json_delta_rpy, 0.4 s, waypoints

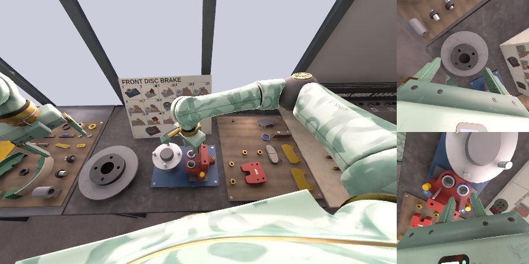R 385 -40 121, 0 0 -100, 83 56 0, 36. L 431 367 224, -1 0 -100, 57 -82 0, 100. Base. Head -12 54. Camera 119 -15 594, 57 -12 -81, -21 -98 0

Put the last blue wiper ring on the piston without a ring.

{"right": {"position": {"x": 5.2, "y": -61.4, "z": 26.2}, "rotation": {"roll": 0.0, "pitch": -0.1, "yaw": 0.6}, "grip": 0.49}, "left": {"position": {"x": 0.0, "y": 0.1, "z": -0.2}}, "base": {"forward": -0.1, "left": -0.1, "turn_left": 0.0}}
